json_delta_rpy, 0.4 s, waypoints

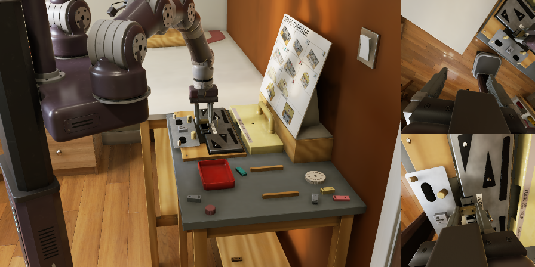R 468 128 47, 0 0 -100, 91 -40 0, 35. L 335 361 279, 0 0 -100, 0 -100 0, 94. Base. Camera -260 -1066 688, 46 77 -45, 85 -52 -1

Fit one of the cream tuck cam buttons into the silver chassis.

{"right": {"position": {"x": -2.0, "y": -4.8, "z": -1.1}, "grip": 0.29}, "left": {"position": {"x": 0.1, "y": 0.1, "z": -0.1}, "rotation": {"roll": 0.1, "pitch": -0.1, "yaw": 0.0}}, "base": {"forward": -0.6, "left": 0.0, "turn_left": 0.0}}
